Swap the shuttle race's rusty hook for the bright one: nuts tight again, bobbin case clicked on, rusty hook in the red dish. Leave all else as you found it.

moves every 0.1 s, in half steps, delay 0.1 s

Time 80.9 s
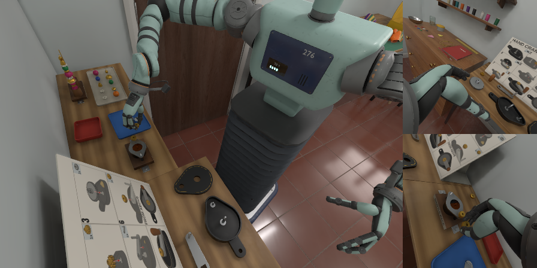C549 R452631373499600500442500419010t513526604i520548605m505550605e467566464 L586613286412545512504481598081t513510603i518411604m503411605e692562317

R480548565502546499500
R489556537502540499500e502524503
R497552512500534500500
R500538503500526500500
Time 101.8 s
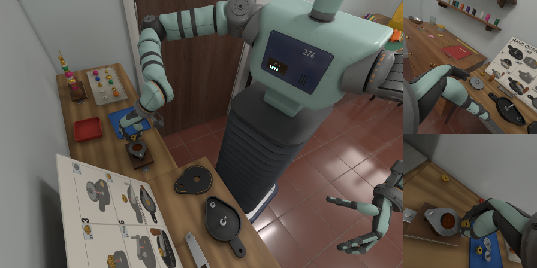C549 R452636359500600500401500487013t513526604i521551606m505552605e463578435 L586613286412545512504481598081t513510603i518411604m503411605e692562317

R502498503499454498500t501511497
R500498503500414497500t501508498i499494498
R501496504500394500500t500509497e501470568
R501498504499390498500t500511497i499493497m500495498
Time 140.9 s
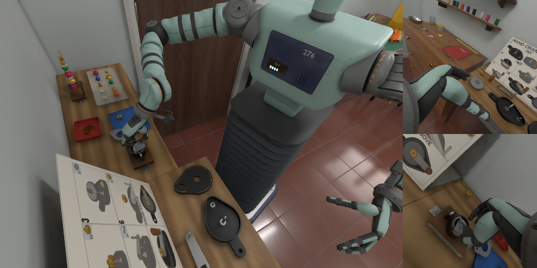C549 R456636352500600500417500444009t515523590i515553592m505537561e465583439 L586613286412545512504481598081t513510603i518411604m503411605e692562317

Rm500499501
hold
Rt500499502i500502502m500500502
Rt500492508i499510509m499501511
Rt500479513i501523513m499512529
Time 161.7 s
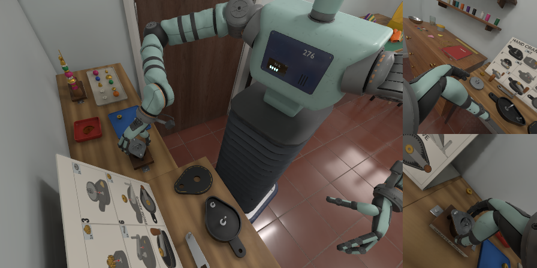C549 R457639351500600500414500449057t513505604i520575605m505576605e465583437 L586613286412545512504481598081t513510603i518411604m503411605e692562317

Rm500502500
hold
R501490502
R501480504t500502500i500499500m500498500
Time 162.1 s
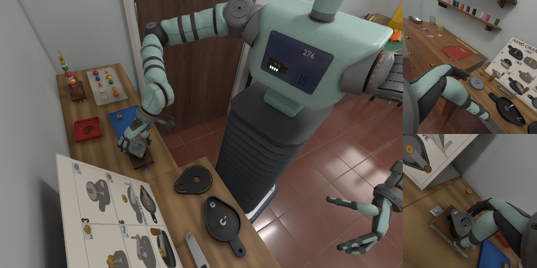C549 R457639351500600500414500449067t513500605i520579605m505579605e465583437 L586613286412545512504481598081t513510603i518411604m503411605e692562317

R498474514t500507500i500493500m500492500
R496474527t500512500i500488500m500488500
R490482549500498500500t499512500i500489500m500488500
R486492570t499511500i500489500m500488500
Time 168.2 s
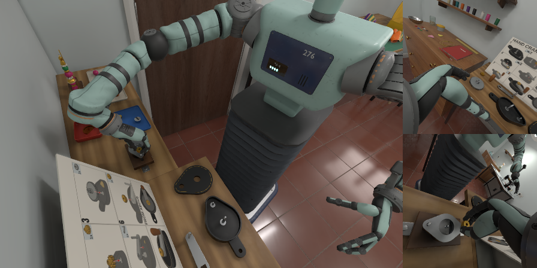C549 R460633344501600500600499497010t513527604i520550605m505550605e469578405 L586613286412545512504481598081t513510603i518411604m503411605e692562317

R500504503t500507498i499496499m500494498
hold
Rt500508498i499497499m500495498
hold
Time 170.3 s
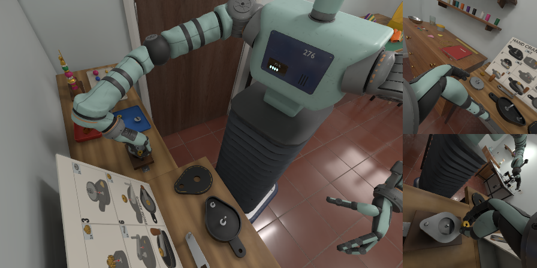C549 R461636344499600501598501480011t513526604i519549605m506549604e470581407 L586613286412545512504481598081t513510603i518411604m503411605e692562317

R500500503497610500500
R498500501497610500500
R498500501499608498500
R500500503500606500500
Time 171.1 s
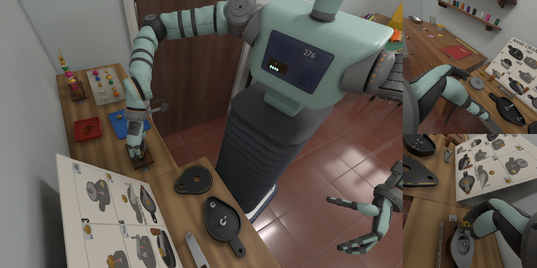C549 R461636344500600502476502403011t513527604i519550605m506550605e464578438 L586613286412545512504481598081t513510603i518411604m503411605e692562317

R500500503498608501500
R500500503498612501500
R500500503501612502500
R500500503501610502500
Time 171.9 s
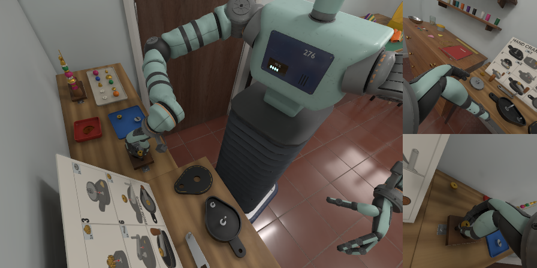C549 R461636343501600500401501513012t512526604i520551605m506551605e469587414 L586613286412545512504481598081t513510603i518411604m503411605e692562317

R501500504500422500500t500498500i500502500m500502500
R500500503500396500500t500498500i500503500m500502500
R500496503498390501500t500495500i500505500m500505500e481478582
R501496502498388501500t500496500i500505500m500505500
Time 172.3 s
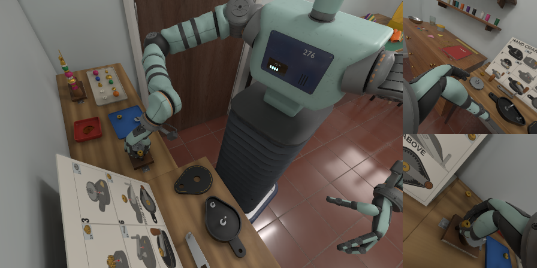C549 R461636344501600501410501456016t513524604i520553605m506553605e467587425 L586613286412545512504481598081t513510603i518411604m503411605e692562317

R500496500499388498500
R500496503499390498500
R500496503497394500500
R497496502497396500500
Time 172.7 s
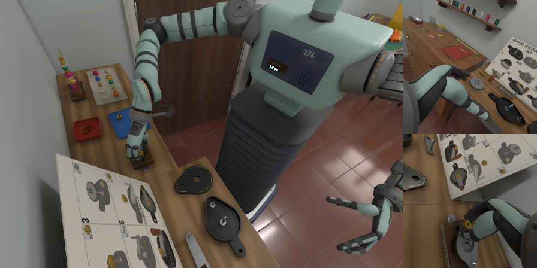C549 R461637344500600502481502402024t513521604i520558605m506558605e464579438 L586613286412545512504481598081t513510603i518411604m503411605e692562317

R496494501497396500500
R499494498497394500500
R502496499499392498500
R503496500499390498500
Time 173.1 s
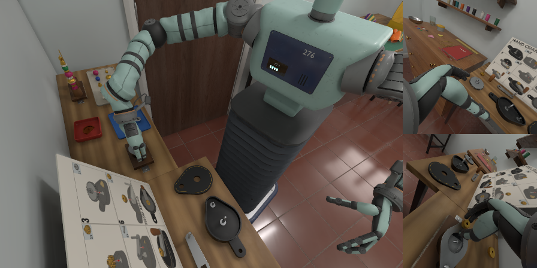C549 R461636344499600501549501413024t513521604i520558605m506558605e464580434 L586613286412545512504481598081t513510603i518411604m503411605e692562317

R503496500499390498500t500501500
R501496502500390500500t500505500i500496500m500495500
R501496502501390502500
R501496502501418502500i500496500m500495500
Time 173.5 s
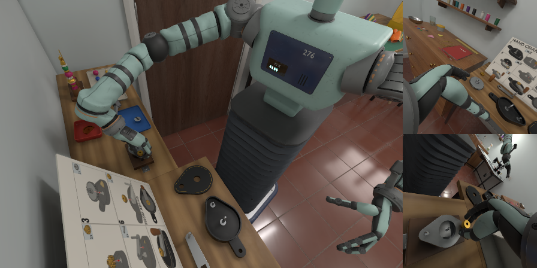C549 R461636343500600500597499478020t513523604i520556605m506556605e468583413 L586613286412545512504481598081t513510603i518411604m503411605e692562317

R502496503501464502500t500504500i500495500m500495500
R501496504t500499500m500495500
Ri500495500m500495500
Rt500502500i500499500m500500499
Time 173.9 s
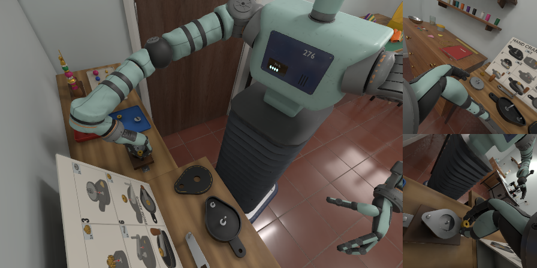C549 R461636343500600500600500504014t513524605i520551605m506550605e472581402 L586613286412545512504481598081t513510603i518411604m503411605e692562317

Rt501508498i500498499m500498498
R500498503500510500500t501512497i499496498m499496498
R500498503500550500500t501513496i499495498m499495498
R500496503501590502500t501510498i499496499m500496499
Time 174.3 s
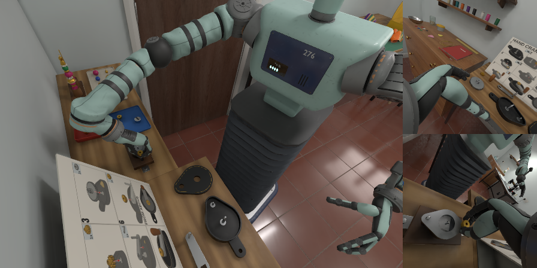C549 R461636343500600501599500487011t513526604i520550605m505549604e470582407 L586613285412545512504481598081t513510603i518411604m503411605e692562317

R499496506500606500500m500497499e468506610
R499496506497608500500t501511497i499495498m500496498
R500498503498608501500t502512496i499494498m500495498
R500498503500608500500t502512496i499493497m500494497
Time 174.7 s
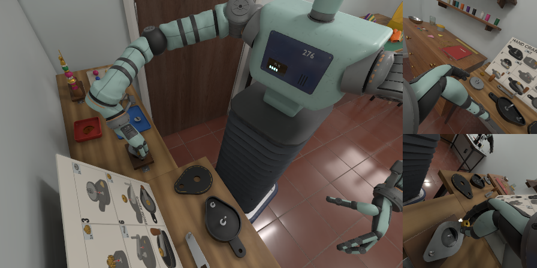C549 R461636343499600501567502426011t512527604i520551605m505550605e465582424 L586613286412545512504481598081t513510603i518411604m503411605e692562318

R500498503497606500500i499493498
R502498503497604500500
R504498502499600498500
R504498502500598500500
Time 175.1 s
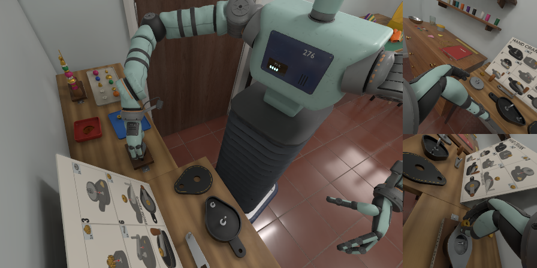C549 R461636344500600502484502401010t512527604i520551605m506550605e463576438 L586613286412545512504481598081t513510603i518411604m503411605e692562317

R503496500498602501500
R501496502498608501500
R501496502498610501500
R500496500500610503500
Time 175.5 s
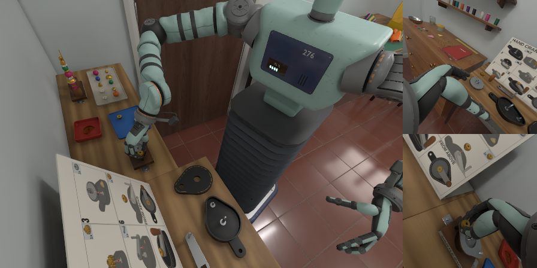C549 R461636344502600500418501443010t512527604i521551605m506550605e464581430 L586613286412545512504481598081t513510603i518411604m503411605e692562317

R500496500501608502500
R500496500501606502500t503510497i498494498m499495498e520506410
R500496500502574503500t501505499i499498499m500498499
R500496500502530503500t500500499i500501500m500501500
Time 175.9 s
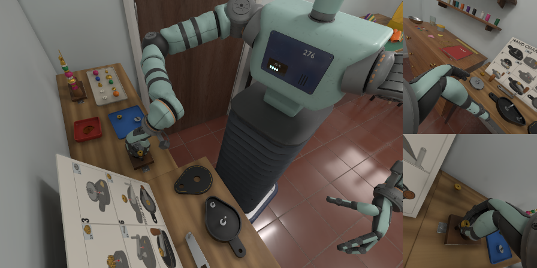C549 R461636344501600499401501511011t512526604i520550605m505549604e468584414 L586613286412545512504481598081t513510603i518411604m503411605e692562317

R501496502501474502500t500499500i501502500m501502500
R500496503500422500500t500499500i501502500m500502500
R500496503500396500500t500498500i500503500m500502500
R501496502500390500500t500496500i500505500m500505500
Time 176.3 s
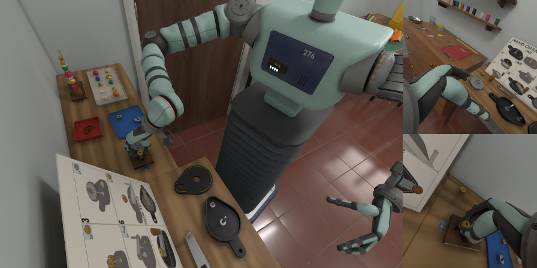C549 R461636344501600500406501465015t512524604i521553605m505552605e466584425 L586613286412545512504481598081t513510603i518411604m503411605e692562317

R500498500500390500500t501496500i500505500m500506500e488474571
R498498501500390500500i500504500
R500498503499394498500
R500498503499398498500i499501500
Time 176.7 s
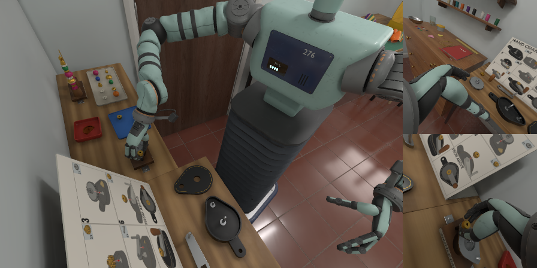C549 R461636344500600502453502412024t512521604i521558605m506558605e464580435 L586613286412545512504481598081t513510603i518411604m503411605e692562317

R497496502499400498500
R496496501499402498500
R500496500499400498500
R503496500499394498500
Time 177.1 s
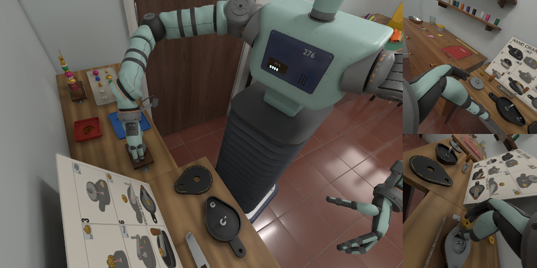C549 R461636344499600501536502407025t512520604i520558605m506558605e464578434 L586613286412545512504481598081t513510603i518411604m503411605e692562317

R503496500499392498500
R503496500499390498500
R503496500500390500500t500505500i500496500m500496500
R501496502501390502500
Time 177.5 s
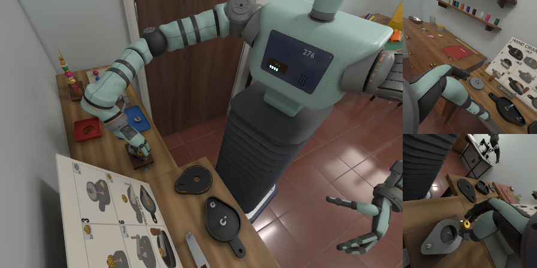C549 R461636343501600500593499464024t512521604i520558605m506557605e467582414 L586613286412545512504481598081t513510603i518411604m503411605e692562317

R501496502501410502500i500496500m500496500
R502496503501454502500t500504500i500496500m500496500
R501496504t500504500i500496500m500496500
Rt500499500i500496500m500496500
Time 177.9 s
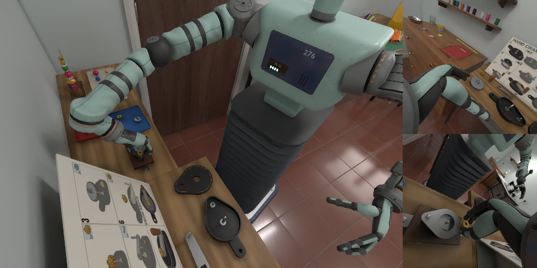C549 R461636343501600500600499504015t512525605i520552605m506552605e472580402 L586613285412545512504481598081t513510603i518411604m503411605e692562317

Ri500495500m500496500
Rt501505499i500499500m500499500
R500498503501504502500t501511497i499497498m500498498
R500500503500540500500t502514496i499496498m499496498
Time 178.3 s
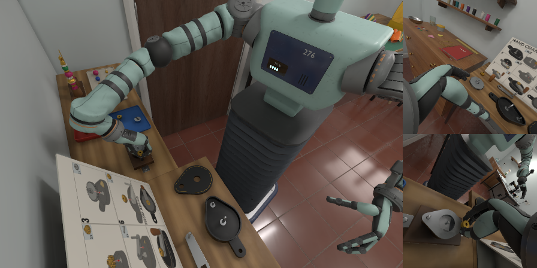C549 R461636343500600500600500503013t512525605i520551606m506550605e472580401 L586613286412545512504481598081t513510603i518411604m503411605e692562317

R500500503500584500500i499495498
R500496503498604501500t502513496i499494498m500496498
R501496504498608501500
R500498503499608498500m500496498
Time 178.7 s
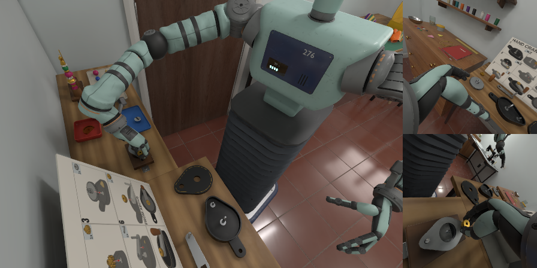C549 R461636344499600501577502436010t512527604i520551605m505550604e466582423 L586613286412545512504482598081t513510603i518411604m503411605e692562317

R500498503499610498500
R501498502498608501500
R501498502498604501500
R502498503499600498500
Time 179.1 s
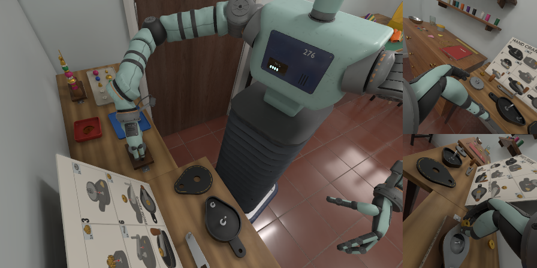C549 R461636344499600502516502401010t512528604i520551605m505550604e464579435 L586613286412545512504481598081t513510603i518411604m503411605e692562317

R503498500499598498500
R501498502498602501500
R501496502498606501500
R500496500498608501500
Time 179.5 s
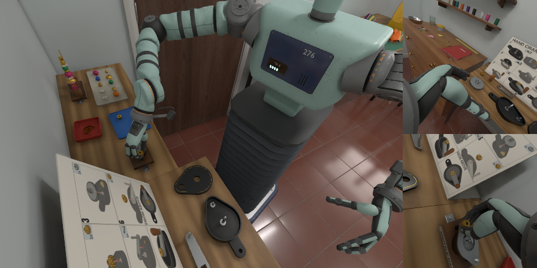C549 R461636344501600501443501418010t512528604i520551605m505550604e464578437 L586613286412545512504481598081t513510603i518411604m503411605e692562317

R500498500501610502500
R500498500501610502500e515516414
R500498500501608502500t502511497
R500496500502582503500t501505498i499497499m500498499
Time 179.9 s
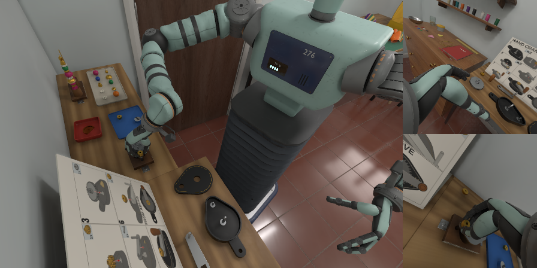C549 R461636344501600499401501487010t512527604i520551605m505550604e466584422 L586613286412545512504481598081t513510603i518411604m503411605e692562317

R498496501504540502500t501500500i500501500m500501500
R500496503503484500500t501499500
R500498503502430499500t501499500i500503500m500502500
R500498503500400500500t501499500i500503500m500502500
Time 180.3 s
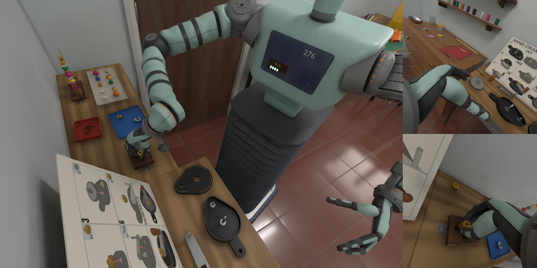C549 R461636343501600500401501489014t511525604i520552605m505552604e467585419 L586613286412545512504481598081t513510603i518411604m503411605e692562317

R500496503500392500500t500497500i500504500m500503500e482484581
R500496503500390500500t500496500m500504500
R500498503499390498500t500497500i500503500
R501498502499392498500t501498500m500503500
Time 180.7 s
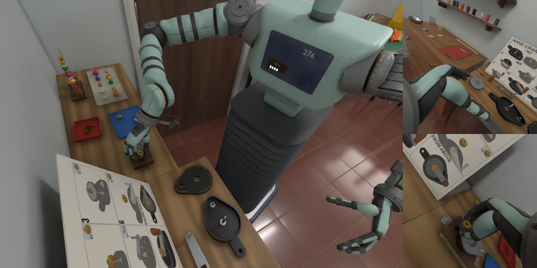C549 R461637344500600501433501426020t512522604i520556605m505555604e464582432 L586613286412545512504481598081t513510603i518411604m503411605e692562317

R500498503499396498500
R497496502499400498500i500501500m500502501
R496494501499402498500
R497494500499400498500
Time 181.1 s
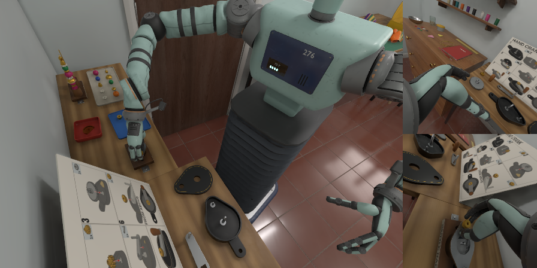C549 R461637344500600502514502401024t512521604i520557605m505558605e463577437 L586613286412545512504481598081t513510603i518411604m503411605e692562317

R500496500499394498500
R503498500499392498500
R503496500499390498500
R503496500500390500500t500503500i500498500m500496500
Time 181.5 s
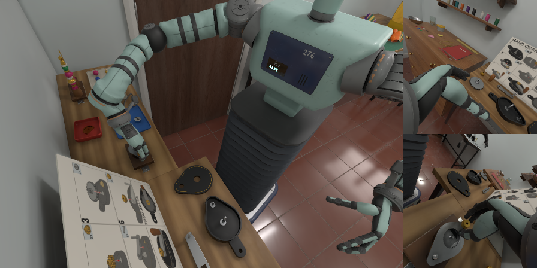C549 R460637344500600501575500434024t512521604i520558605m505558605e465581427 L586613286412545512504481598081t513510603i518411604m503411605e692562317

R504496502498390501500t500504500i500497500m500495500
R502496503500404503500t500504500m500495500
R501496502502446503500t500504500i500497500m500495500
R500496503502482503500t500503500i500497500m500495500
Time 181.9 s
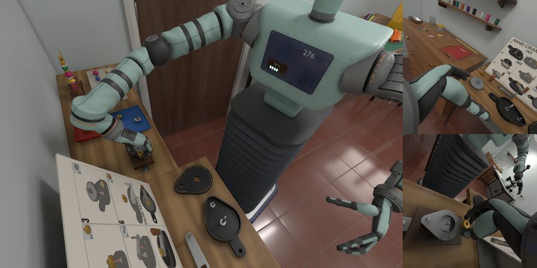C549 R461636343500600499600500503016t513525604i520555605m505553605e472581402 L586613285412545512504481598081t513510603i518411604m503411605e692562317

Rt500498500i500497500m500495500
Rt500498500i500497500
Ri500496500m500500499
hold
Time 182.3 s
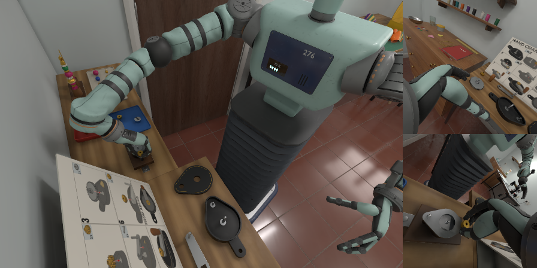C549 R461636343500600500600501504014t513524604i520552605m505550606e472580402 L586613286412545512504481598081t513510603i518411604m503411605e692562317

Rt500502500i499500500m500498499
R500498503500522500500t501508498i499498499m500495498
R500498503500564500500t501513497i499496498m500492498
R499498506500596500500t501513496i499494498m500493497
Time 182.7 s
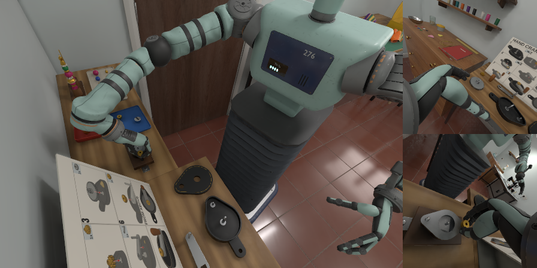C549 R461636343499600500600501491012t513525604i520551605m505549605e471581404 L586613286412545512504481598081t513510603i518411604m503411605e692562317

R499498506499608498500
R499498506499610498500m500493497
R498496504500608500500
R500498503498608501500t502511497
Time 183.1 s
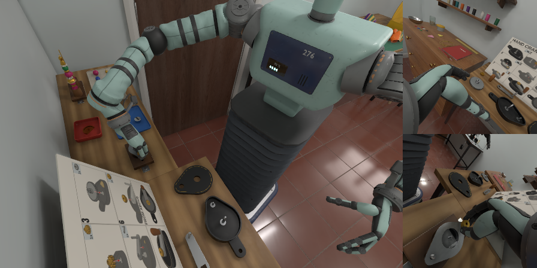C549 R460636343499600502554502416010t512527604i520551605m506549605e465582430 L586613286412545512504481598081t513510603i518411604m503411605e692562318

R501498504498606501500
R502498506497604500500
R504498505497600500500
R504498502499600498500
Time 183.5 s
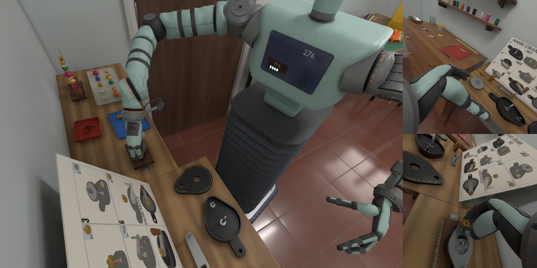C549 R460636344500600502488502401010t513527604i520551605m506549605e463577438 L586613286412545512504481598081t513510603i518411604m503411605e692562317

R504498502497604500500
R504498502498608501500
R503498500498610501500e509522434
R503498500500610503500
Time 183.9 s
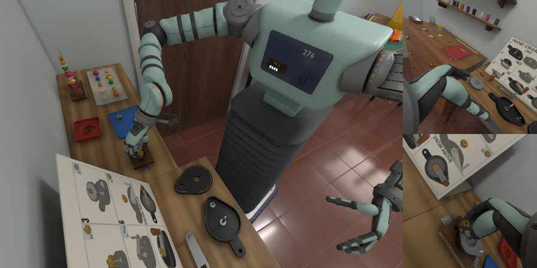C549 R460637344501600500415501448010t513527604i520551605m506548605e465582429 L586613286412545512504481598081t513510603i518411604m503411605e692562317

R503496500501610502500
R502496499501598502500t501508498i500496499m499495498
R502496499501562502500t500502500i500499500m500498500
R500496500501516502500t500499500i500501500m500501500
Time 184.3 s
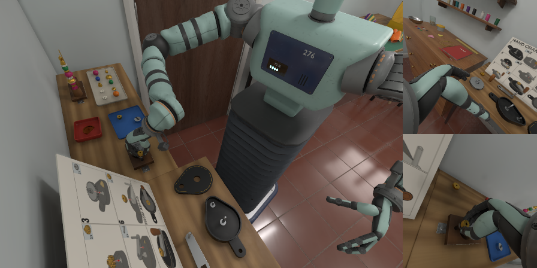C549 R461636344501600500401501512011t512526604i520551605m505549605e468584414 L586613286412545512504481598081t513510603i518411604m503411605e692562317

R501498502500458500500i500502500m500501500e492500532
R501498502500412500500t501499500i500503500m500502500
R501498502498392501500t501498500i500503500m500502500
R501498502497390500500t500495500i500505500m501507499
